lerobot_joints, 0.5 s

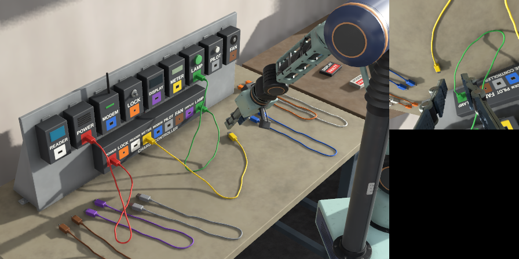R joints -50 17 -12 125 -49 6 62, 470 313 142, 52 26 -81, -43 90 0, 32. Torso joints 370. Base. Camera -1042 616 1209, 81 -9 -58, -12 -99 0
{"j1.pos": -50.1, "j2.pos": 16.6, "j3.pos": -11.8, "j4.pos": 124.9, "j5.pos": -49.1, "j6.pos": 6.1, "j7.pos": 61.7, "grip.pos": 23, "t1.pos": 370.0, "forward.pos": 0.0, "left.pos": 0.0, "turn_left.pos": 0.0}

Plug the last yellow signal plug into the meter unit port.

{"j1.pos": -49.5, "j2.pos": 12.7, "j3.pos": -16.5, "j4.pos": 129.9, "j5.pos": -50.4, "j6.pos": 5.1, "j7.pos": 61.7, "grip.pos": 23, "t1.pos": 369.9, "forward.pos": 0.1, "left.pos": 0.1, "turn_left.pos": 0.0}
